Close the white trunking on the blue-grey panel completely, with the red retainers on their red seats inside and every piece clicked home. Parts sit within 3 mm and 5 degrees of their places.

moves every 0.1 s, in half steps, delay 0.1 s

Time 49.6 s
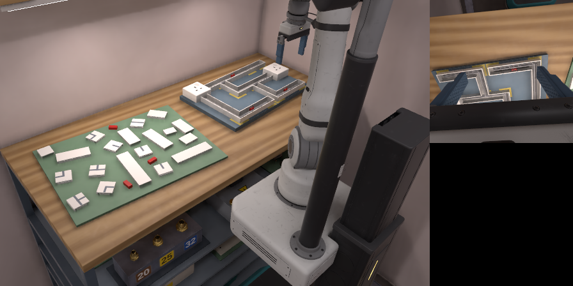C538 R573649564500600501425501434110e572564474

hold
R487496485
R467488462501500502500
R442478433504500502500
R423470412505500504500
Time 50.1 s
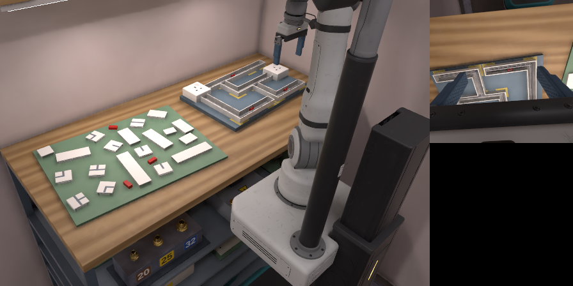C538 R568648559500600501425501434110e571563471

R412468400506500505500
R411468398505500507500
R411470398505498507500
R411470398505498507500
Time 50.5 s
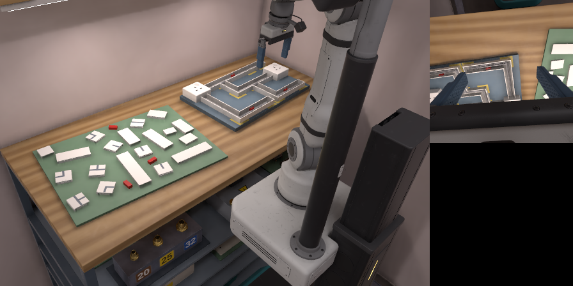C538 R551641539497600506425501434110e573562450

R410468397505500507500
R417470404503500505500
R448482438
R480492477
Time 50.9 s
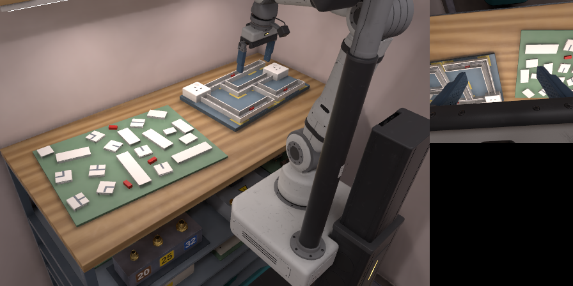C538 R534636519493599510425502434110e582564435

hold
hold
R491500501
R450502515501496502500
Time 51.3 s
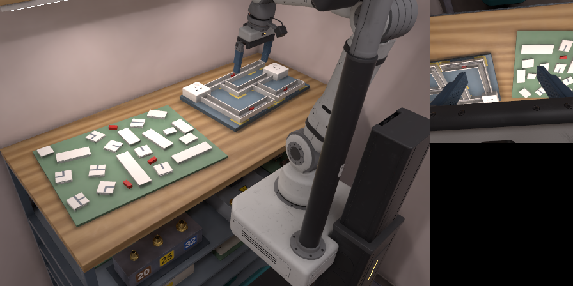C538 R533635518493599509425501434110e584565434

R404504522502492503500
R380506490502484503500
R381506446503476505500
R389502416506472508500
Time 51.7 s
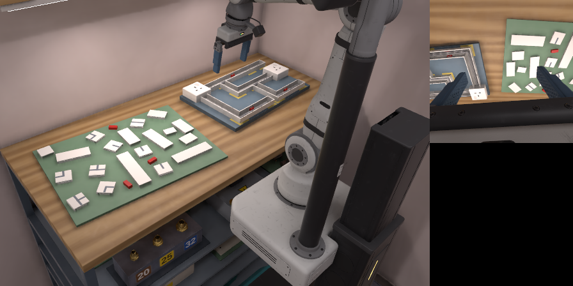C538 R514636518491599509430501428110e580563443

R394504412506472508500
R395506417504474509500
R397506420503474508500
R403504428501474509500
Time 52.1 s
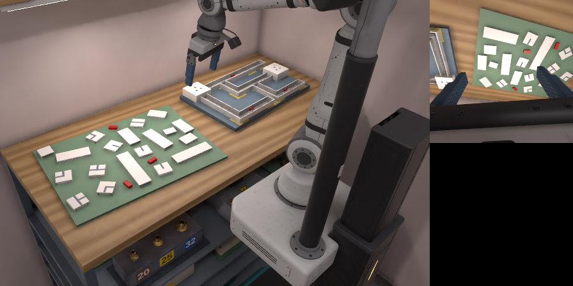C538 R493637501484598511445501417110e581562448

R408504439501476509500
R424504453500480507500
R444502463502486506500
R469500480501492504500
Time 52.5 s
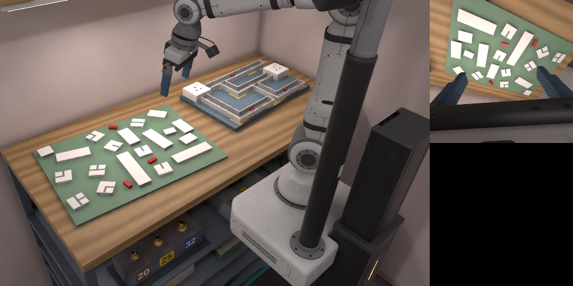C538 R476638490479597510458500409110e574562453

R487500492
hold
R500500500
R499502503500498500460
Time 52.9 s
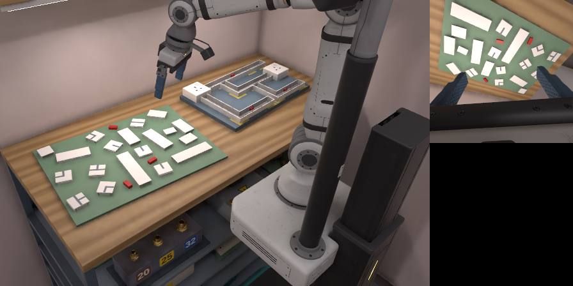C538 R473638488477597509460500408110e572562454

R482518517499498498460
R463538535499496498460
R442560554498492494460
R432572563497488492460
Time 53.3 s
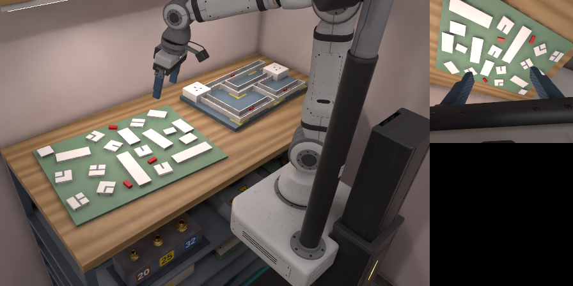C538 R468643493478597508462500407084e567562456

R427578567497486492460
R425578568497486492460
R426578570497486492463
R426578570499486491500
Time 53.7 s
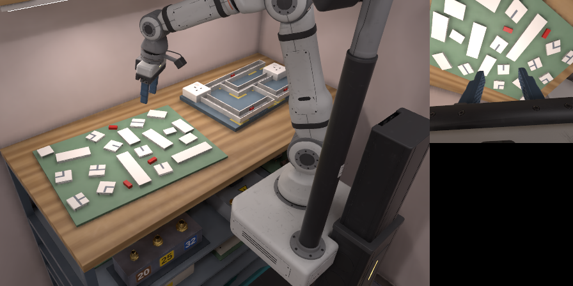C538 R453659506484599504471499404048e544567466

R426580570500484493500
R425578568500484493500
R426578570500486493500
R426578570500486493500
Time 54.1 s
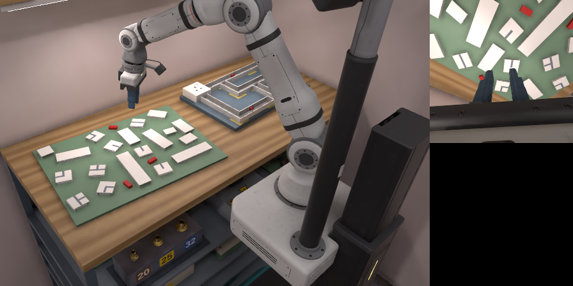C538 R438675520490599501482500402024e522579479

R426578570500486493500
R425576568500486493500
R429574566500486493500
R437568560500488493500
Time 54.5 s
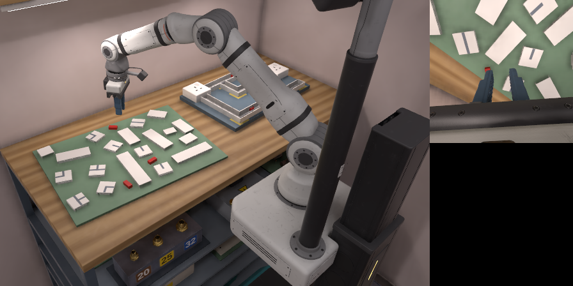C538 R423691535496600500492500400024e504598491

R449554549501490494500
R462538536501492497500
R478520517
hold
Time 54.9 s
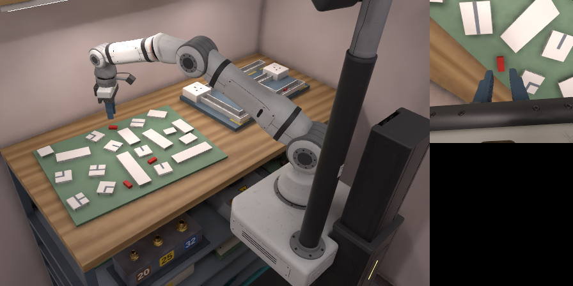C538 R414701544500600499498499400024e493620498

R500498500
hold
hold
hold
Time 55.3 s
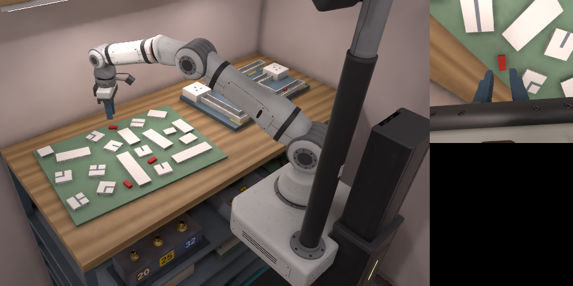C538 R413701544500600500498500400024e492622499

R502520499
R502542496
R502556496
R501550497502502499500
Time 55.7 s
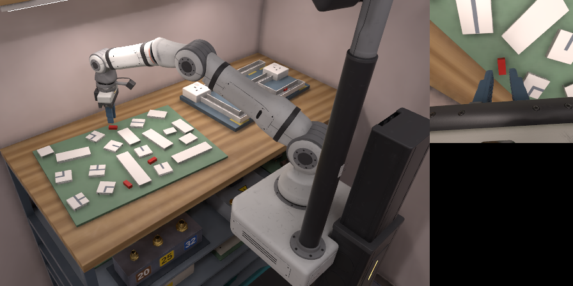C538 R413707544500600500498500400024e491623499

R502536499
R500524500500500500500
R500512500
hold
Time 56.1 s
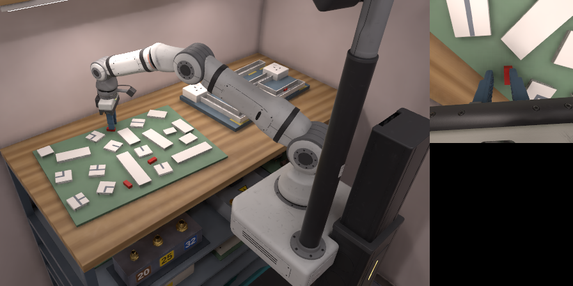C538 R413712544499600500498500400025e490626500

hold
R500494500
R499478498
R495472489502504499500
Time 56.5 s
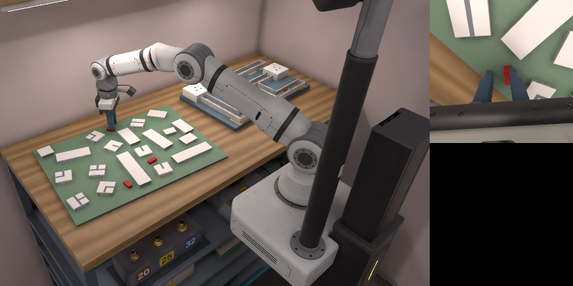C538 R413712544500600500498500400024e490626500

R492480481500508500500
R492494484500508500500
hold
hold
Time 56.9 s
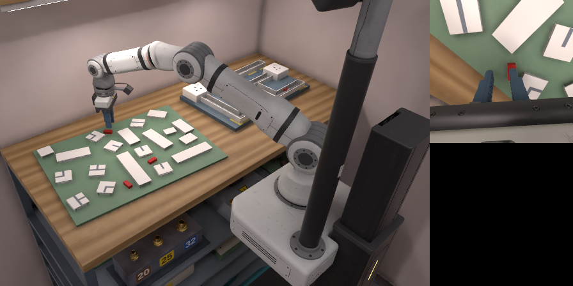C538 R412709541500600500493500400024e490624498

R502498499
R502494499500500500540
R500470500500500500540
R502442496501506502540
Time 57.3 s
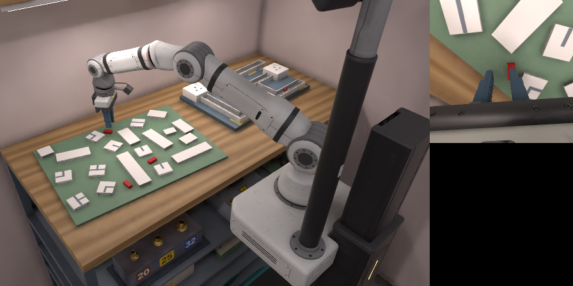C538 R412708541500600500493500400026e490624498

R517418479501522509540
R537412458502538513540
R558430436505548514540
R570454421505550514540
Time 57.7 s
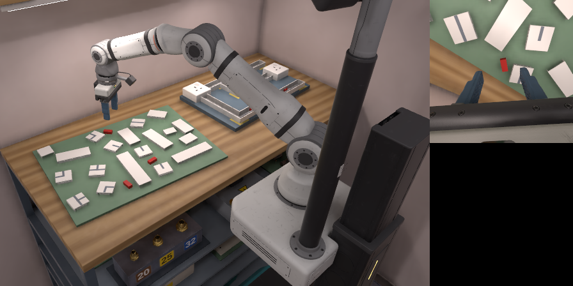C538 R417692535494600502475500403062e497609494

R572460417506550513540
R572450422506550513534
R569446427508548512500
R563450433507544510500
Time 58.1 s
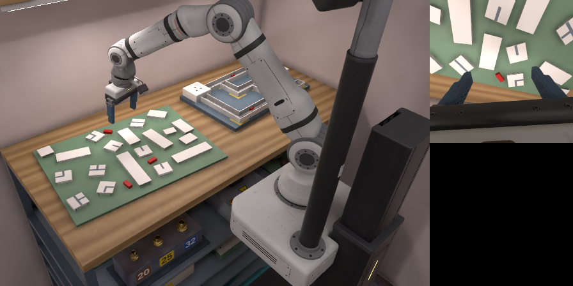C538 R431683519485598510443500418098e513586481

R550460446507534507500
R537470462505526504500
R520484479501514502500
hold
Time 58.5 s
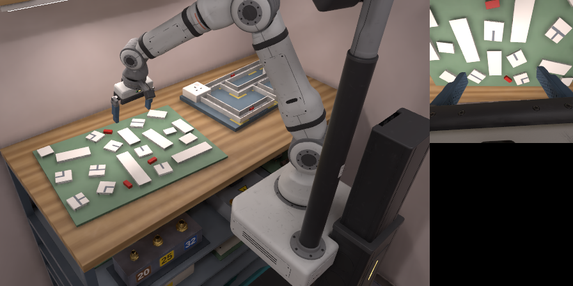C538 R441675509483597518426500433109e526575471

hold
hold
R480516516499492498460
R460532534497482495460
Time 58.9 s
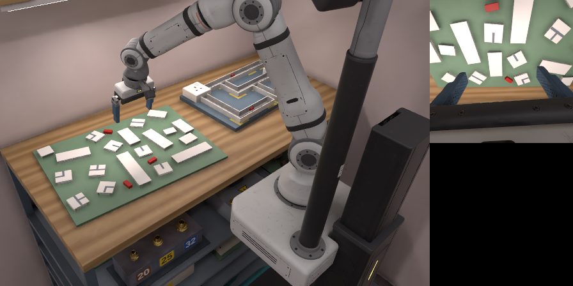C538 R441675509484597518426500433109e527574470

R438554554492466491460
R427562564489452488460
R424566569490444485460
R424566569492444484460
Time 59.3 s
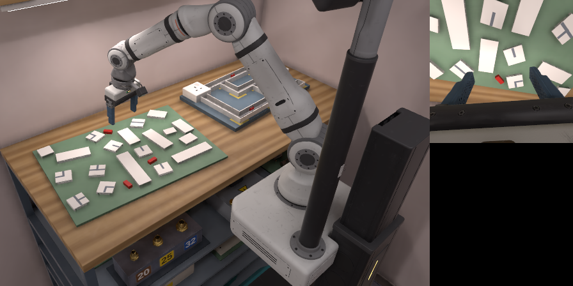C538 R428686520487599508446500416083e514584479

R429564566493448486460
R435558561495452486460
R447546550498460489460
R460534537499470491466
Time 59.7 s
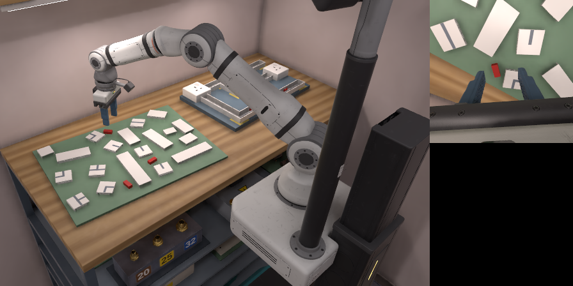C538 R414698533497600501479500402047e496608491

R479516519499484496500
R493504507
hold
hold
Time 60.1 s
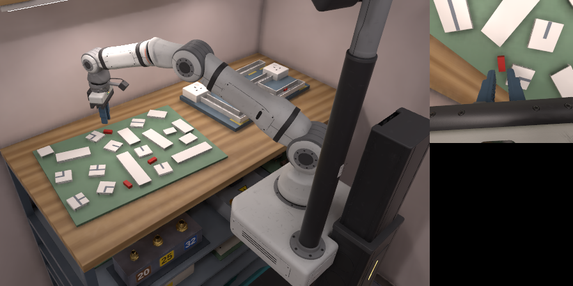C538 R410702537501600500489500401017e490622495

R500522500
R502542499
R502554499
R500546500
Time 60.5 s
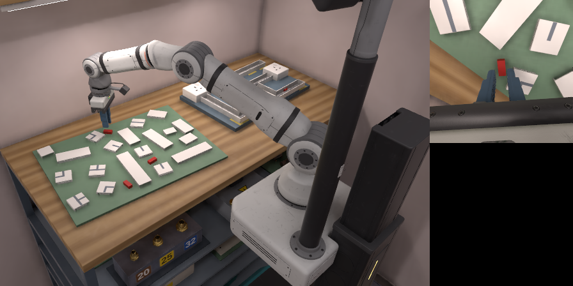C538 R410707537500600500489500401017e490623496

R502536499
R500524500
hold
hold
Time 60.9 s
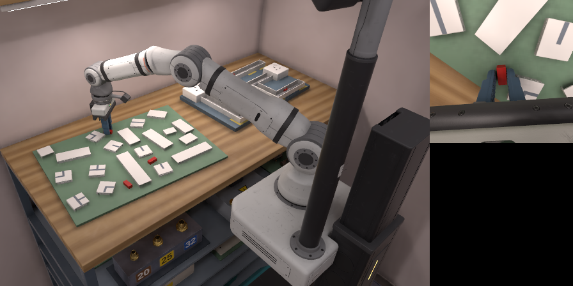C538 R410714537500600500489500401017e488626496

hold
hold
R500500500500500500483
hold
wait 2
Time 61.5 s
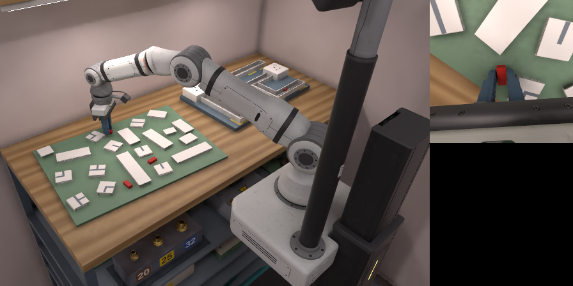C538 R410714537500600500489500401013e488626496

R502494499
R504466499
R511436502500502500500
R546422514501510502500
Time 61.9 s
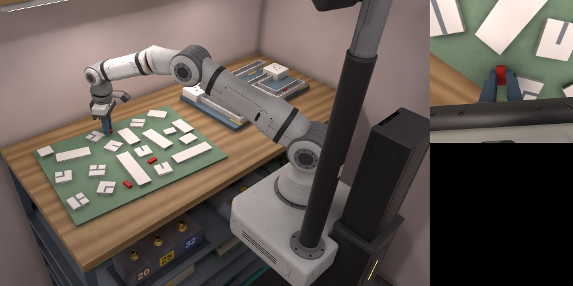C538 R411712537500600500489500401013e489625496

R587432525500516500500
R619456533500518500500
R630480535499518498500
R633496535499518498500
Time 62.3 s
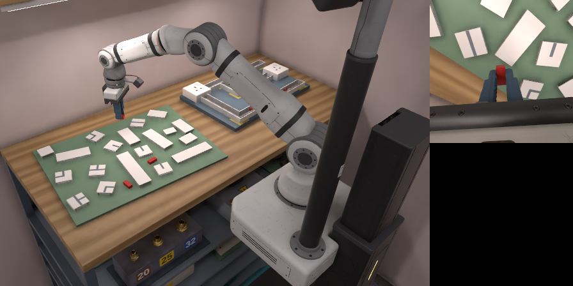C538 R426699541499600500480500402013e500607496

R632498538499518498500
R635500538500518500500
R635500538502518499500
R634498537501518497500
